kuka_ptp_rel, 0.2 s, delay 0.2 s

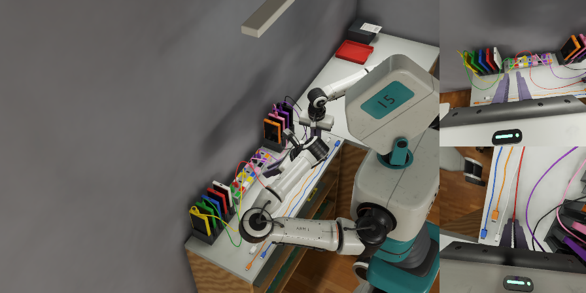R joints 92 56 -103 105 -92 79 -49, 447 -278 13, -1 0 -100, 99 14 -1, 6. L joints 103 34 -77 132 -109 103 93, 440 102 245, 65 0 -76, 0 -100 0, 20. Torso joints 354. Base. Camera -141 1035 1544, 44 -53 -72, -83 -55 -11

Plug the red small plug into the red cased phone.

R: PTP_REL {A1 3.42, A2 2.70, A3 3.28, A4 -0.38, A5 6.91, A6 2.58, A7 -3.04}
R: GRIP(0.0)
L: PTP_REL {A1 -0.10, A2 0.01, A3 -0.05, A4 0.01, A5 -0.10, A6 -0.18, A7 -0.21}
